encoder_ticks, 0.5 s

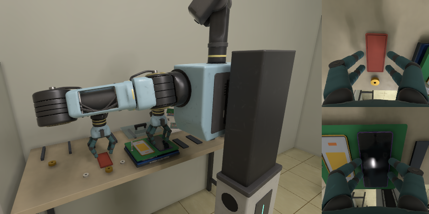R joints 75 9 -93 104 -106 89 14, 333 57 862, 0 0 -100, -13 -99 0, 57, tips 19 -37 131, 19 36 131, -19 37 131, -19 -37 131. L joints 77 73 -94 113 -100 76 -55, 417 320 845, 0 0 -100, -10 -99 0, 49, tips 19 33 131, 19 -33 131, -19 -33 131, -19 32 131. Torso joints 682. Base. Camera -348 529 1267, 78 -56 -27, -59 -81 -1
2899,2145,993,3233,841,3061,2204,57,19,-37,131,19,36,131,-19,37,131,-19,-37,131,2919,2881,982,3332,905,2914,1422,49,19,33,131,19,-33,131,-19,-33,131,-19,32,131,682,0,0,2048

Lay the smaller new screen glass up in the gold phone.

2962,2297,1079,3361,934,3129,2166,58,19,-37,131,19,37,131,-19,38,131,-19,-38,131,2919,2881,982,3332,905,2914,1423,50,19,32,131,19,-33,131,-19,-33,131,-19,33,131,682,0,0,2048
